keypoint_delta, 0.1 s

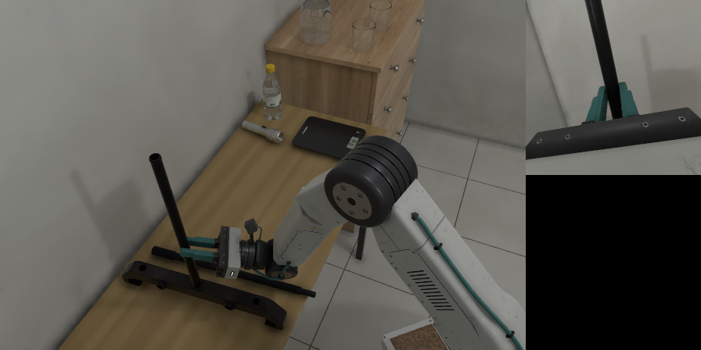R -229 844 619, -95 -30 -2, -2 0 100, 21. Camera 1079, -5 71 70, 100 7 0

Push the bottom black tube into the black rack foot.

R500501500499500521500500479
